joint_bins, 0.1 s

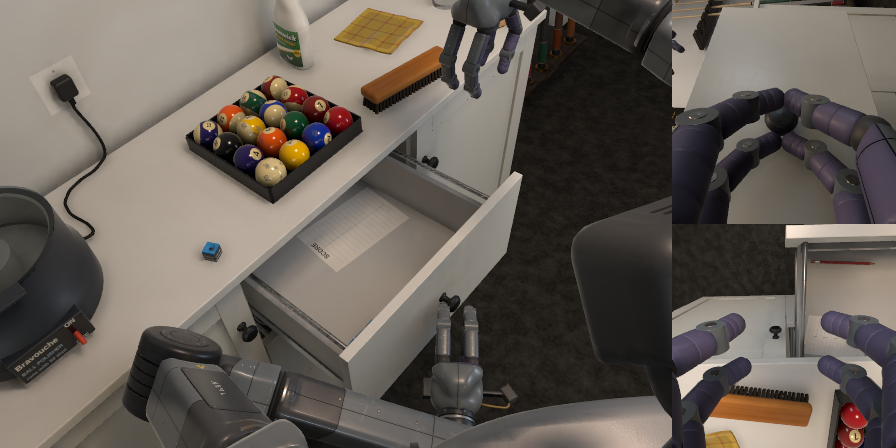R joints 107 8 -97 47 106 -98 -96, 792 -56 373, 0 0 -100, -71 71 0, 64, tips 22 -42 176, 22 41 176, -22 41 176, -22 -41 176. L joints 59 39 -120 128 129 95 -72, 492 21 82, 98 -18 0, 0 0 -100, 0, tips 22 8 175, 22 -8 176, -22 -10 177, -22 7 176. Torso joints 432. Camera -29 173 952, 66 4 -75, -5 -99 -10

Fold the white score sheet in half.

128 128 128 128 128 128 128 108 128 128 128 128 128 128 128 128 128 128 128 128 118 124 133 127 123 130 121 0 128 128 128 128 128 128 128 128 128 128 127 128 128
